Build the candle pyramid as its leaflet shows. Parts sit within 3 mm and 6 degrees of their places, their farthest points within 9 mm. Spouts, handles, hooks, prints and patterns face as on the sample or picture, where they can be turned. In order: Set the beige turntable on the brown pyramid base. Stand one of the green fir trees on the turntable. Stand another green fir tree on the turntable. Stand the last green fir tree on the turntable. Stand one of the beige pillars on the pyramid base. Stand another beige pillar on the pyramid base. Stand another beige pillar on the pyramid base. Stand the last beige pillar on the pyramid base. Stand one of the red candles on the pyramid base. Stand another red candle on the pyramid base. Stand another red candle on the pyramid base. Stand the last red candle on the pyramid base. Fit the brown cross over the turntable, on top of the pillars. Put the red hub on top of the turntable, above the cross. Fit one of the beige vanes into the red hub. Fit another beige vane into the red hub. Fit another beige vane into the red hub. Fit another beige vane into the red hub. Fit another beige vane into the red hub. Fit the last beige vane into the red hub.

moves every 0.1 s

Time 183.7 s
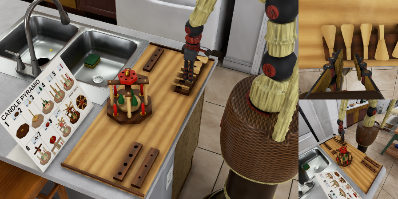C545 R544824627499600500542501591026e575661590

R504514498
R504517498
R502514499
R501508498
hold
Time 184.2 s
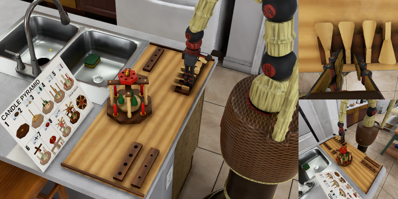C545 R545832626499600500542501591026e572666594

hold
R501498499501500500474
hold
hold
hold
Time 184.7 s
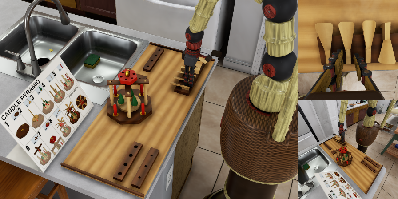C545 R545832626499600500542500591026e572666594

R501498499
hold
hold
hold
R500497499
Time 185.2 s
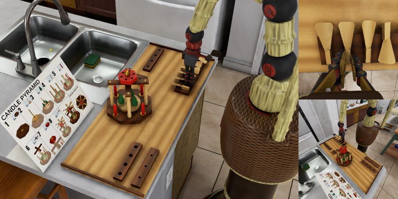C545 R546832626499600500542500591011e572666594

R500490499
R500481499500501500500
R499470497500506500500
R496464495499512500500
R488460494500515500500
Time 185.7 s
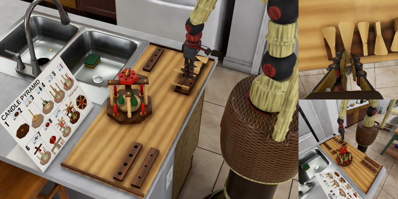C545 R544818626499600501552500585011e577658588

R480460491500517500500
R472463488500518500500
R468468485499518500500
R465472484499518500500
R463475484499518500500
